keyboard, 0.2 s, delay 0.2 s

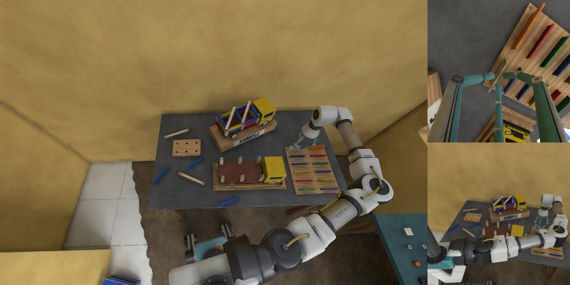R 494 949 517, 0 100 -1, 3 -1 -100, 23, tips 0 -18 200, 15 9 200, -15 9 199. Base. Camera 1812, -1 87 50, 100 1 0

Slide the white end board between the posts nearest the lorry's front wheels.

> f2 x16 thumb 0 4 0 index -3 -1 0 middle 2 -2 0
